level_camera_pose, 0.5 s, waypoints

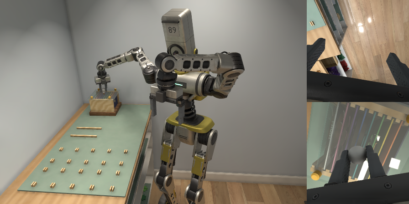R -417 677 1760, -8 98 19, 92 0 40, 29. L 33 429 810, 0 100 0, 80 0 -60, 110. Base. Camera 860, -2 41 91, 100 4 0
R396669690492598519592500540029 L508607453500600500580500440110 B500500500

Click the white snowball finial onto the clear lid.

R396671690492598519592500540000
